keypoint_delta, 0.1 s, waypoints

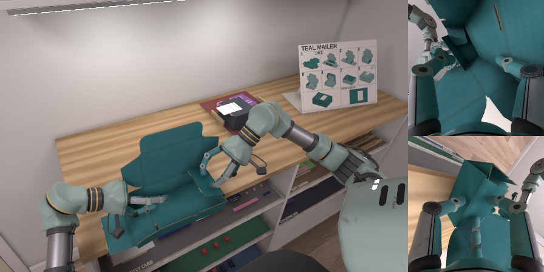R 40 574 527, -60 74 -31, -65 -68 -34, 45, tips 0 -30 147, 26 15 146, -26 16 146. L -121 593 484, 85 34 41, -28 94 -21, 84, tips 0 49 147, 44 -25 146, -44 -25 147. Base. Camera 650, 2 62 79, 100 -3 0

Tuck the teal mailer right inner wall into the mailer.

R478491488540516523531543519i501499500m500500500 L501506500500508496502491503t500515500i500500500m502500500 B500500500
